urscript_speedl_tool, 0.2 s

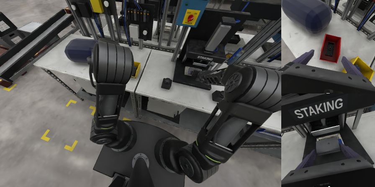R 453 583 535, 22 65 73, 96 0 -29, 95. L -254 534 605, -20 79 59, 95 0 32, 110. Camera 687, 0 86 50, 100 0 0

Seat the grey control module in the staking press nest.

speedl(in_tool([0.068, -0.001, 0.127, 0.00, 0.00, 0.00]), a=5) # right
rq_move(47) # right
speedl(in_tool([0.001, 0.002, 0.003, 0.00, 0.00, 0.00]), a=5) # left
rq_move(1) # left
